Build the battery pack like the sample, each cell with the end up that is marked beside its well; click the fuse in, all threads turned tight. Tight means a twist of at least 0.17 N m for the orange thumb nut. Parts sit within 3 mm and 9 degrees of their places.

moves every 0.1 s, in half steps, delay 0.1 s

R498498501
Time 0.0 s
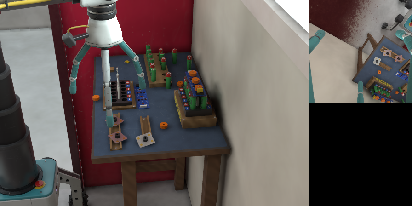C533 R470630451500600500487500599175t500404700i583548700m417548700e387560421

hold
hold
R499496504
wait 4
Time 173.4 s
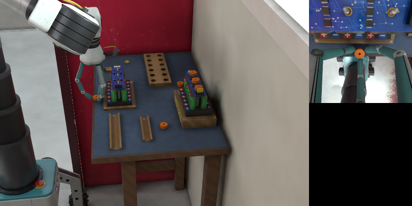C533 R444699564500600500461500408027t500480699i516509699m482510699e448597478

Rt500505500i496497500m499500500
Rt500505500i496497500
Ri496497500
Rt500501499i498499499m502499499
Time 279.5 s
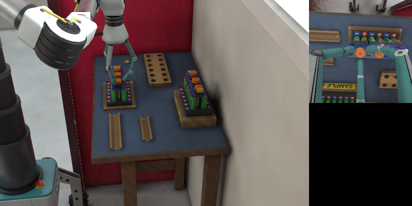C533 R465677558500600500514500599031t500478699i519511699m481511700e443600470

R498498501501352498500
R498498501500352500500
R498498501498352499500
R499498502498352499500e515460498
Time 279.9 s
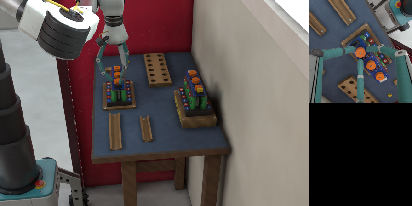C533 R465677558500600500433500574031t500478699i519511699m481511700e445593469

R498498501500352500500
R498496501500352500500
R498498501500352500500
R498498501500352500500
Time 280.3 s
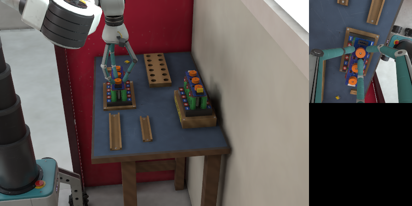C533 R465677558500600500400500495031t500478699i519511699m481511700e448587470

R497498503500352500500
R498496501500352500500e510464501
R498498501500352500500
R499498502501360498500
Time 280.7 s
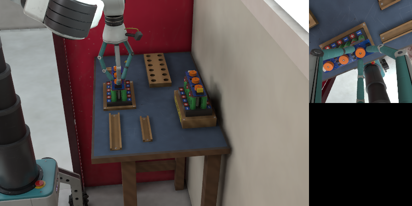C533 R465677558500600500440500420031t500478699i519511699m481511700e450582471

R498498501500400500500
R498498501500448500500
hold
hold
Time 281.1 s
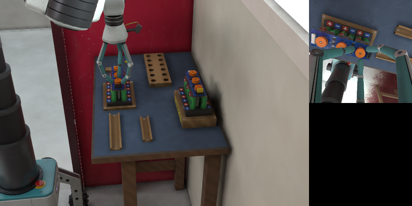C533 R465677558500600500490500400031t500478699i519511699m481511700e451579471

hold
R498500501500514500500t500502500i498499500m503499500
R498502501500528500500t500504500i496497500m504497500
R498502501500538500500t500504500m504497500
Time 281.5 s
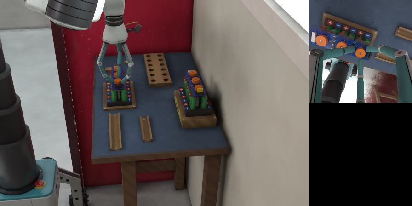C533 R465677558500600500487500401028t500479699i518510699m483510700e451580471

R498500501500546500500t500504500i496498500m504497500
R498498501500570500500t500504500i496498500m504498500
R498498501500600500500t500502500i497499499m503498499e492516492
R498498501500622500500t500506498i491496497m509494497
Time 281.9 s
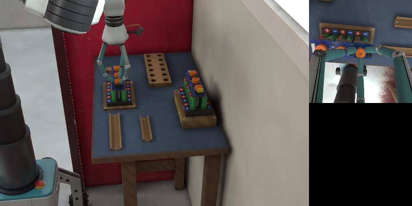C533 R465677558500600500455500410021t500483700i515508700m486509700e450582471

R498498501500630500500t500510496i485493494m514490494
R498498501500632500500t500511496i483493494m515489494
R498498501498634499500i483494494m514489493
R498498501500634500500m515489493
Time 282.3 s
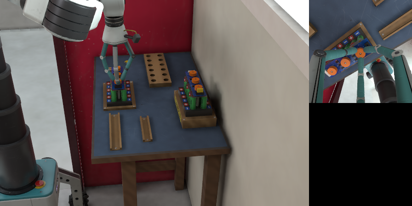C533 R465677558500600500406500466019t500484699i514506699m487508700e448587470

R499498504500634500500i484495494
R499498502500634500500e487526494
R499498502500634500500
R499498504500634500500
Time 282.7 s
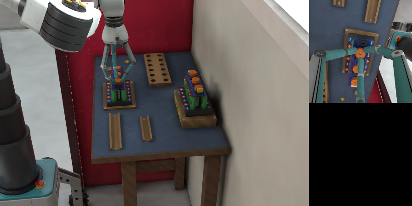C533 R465678558500600500410500544018t500484699i514507699m487508699e446592469

R499496502500632500500
R499496502500632500500
R499496502500634500500i483496495m514489494
R498498501500634500500e486528498
